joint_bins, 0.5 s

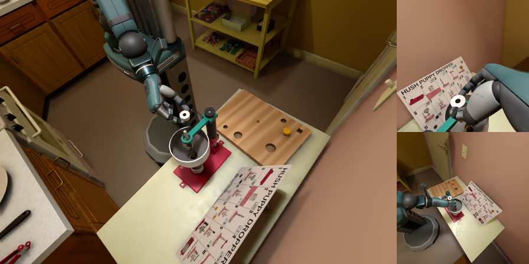R joints -71 9 133 -20 63, 199 520 341, -33 68 -65, 90 43 -1, 14, tips 16 26 124, 15 66 125, 7 45 62. Torso joints 668. Base. Camera 380 820 788, -31 -43 -85, -68 73 -11

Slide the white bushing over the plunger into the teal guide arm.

134 139 109 136 128 0 128 128 128 128 128 128 128 128 128 128 128 128 128
